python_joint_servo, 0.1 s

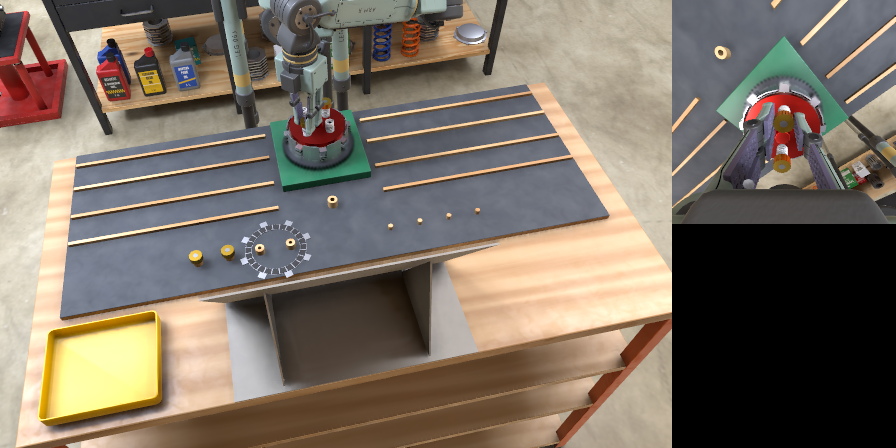R joints -63 105 59 124 59 105 153, 558 -20 138, 0 0 -100, -68 -73 0, 23. Torso joints 563. Base. Camera 1438 -110 926, -60 10 -79, 20 98 -3
arm.servo_j([-1.095, 1.833, 1.035, 2.164, 1.037, 1.837, 2.677])
arm.gripper.move(0.023)
torso.move(0.563)
base.move(0.000, 0.000, 0.000)

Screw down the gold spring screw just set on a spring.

arm.servo_j([-1.093, 1.830, 1.034, 2.163, 1.039, 1.840, 2.689])
arm.gripper.move(0.012)
